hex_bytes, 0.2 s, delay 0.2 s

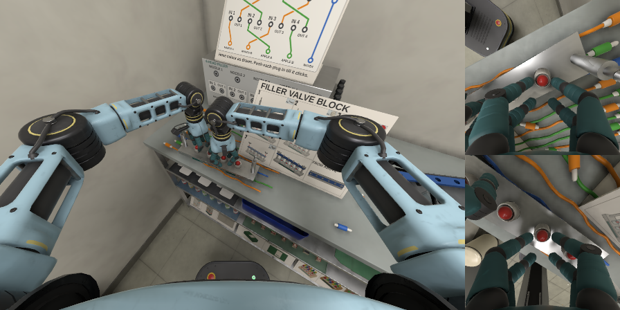R -32 498 362, 1 100 0, 99 -1 17, 26, tips 18 -21 131, 19 21 131, -19 18 131, -19 -18 131. L -131 498 445, 0 100 0, -57 0 82, 25, tips 19 20 131, 19 -21 132, -19 -18 131, -19 17 131. Base. Head 0 52. Camera 552, 0 79 61, 100 0 0

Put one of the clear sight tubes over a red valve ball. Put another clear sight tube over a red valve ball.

8028057C9800800800C868008008008008008008008008008008008008097FC7CA800800800C7D800800800800800800800800800800800800800800800800800
